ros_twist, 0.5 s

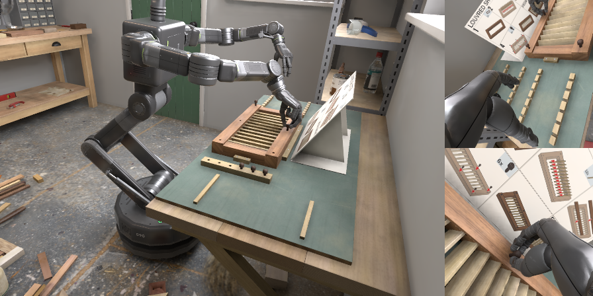R 638 -128 865, -1 -17 -99, 100 -6 0, 8, tips 15 34 124, 24 56 126, 6 59 125, -10 43 56, -22 42 51. L 547 340 963, 0 -1 -100, -66 75 0, 96, tips 15 12 123, 24 -106 124, 6 -106 125, -10 -40 66, -22 -39 60. Base. Camera 642 -1271 1333, -20 86 -47, 97 26 5

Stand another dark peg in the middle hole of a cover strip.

right_twist: {linear: {x: 0.000, y: 0.001, z: 0.000}, angular: {x: 0.00, y: 0.00, z: 0.00}}
right_gripper: {position: 0.024}
right_thumb: {thumb_x: 0.000, thumb_y: -0.019, thumb_z: 0.000}
right_index: {index_x: 0.000, index_y: 0.023, index_z: 0.000}
right_middle: {middle_x: 0.000, middle_y: 0.018, middle_z: 0.001}
right_ring: {ring_x: 0.001, ring_y: -0.002, ring_z: 0.006}
right_little: {little_x: -0.001, little_y: -0.002, little_z: 0.002}
left_twist: {linear: {x: 0.000, y: 0.000, z: 0.000}, angular: {x: 0.00, y: 0.00, z: 0.00}}
left_gripper: {position: 0.096}
left_thumb: {thumb_x: 0.000, thumb_y: 0.000, thumb_z: 0.000}
left_index: {index_x: 0.000, index_y: 0.000, index_z: 0.000}
left_middle: {middle_x: 0.000, middle_y: 0.000, middle_z: 0.000}
left_ring: {ring_x: 0.000, ring_y: 0.000, ring_z: 0.000}
left_little: {little_x: 0.000, little_y: 0.000, little_z: 0.000}
cmd_vel: {linear: {x: 0.000, y: 0.000}, angular: {z: 0.000}}
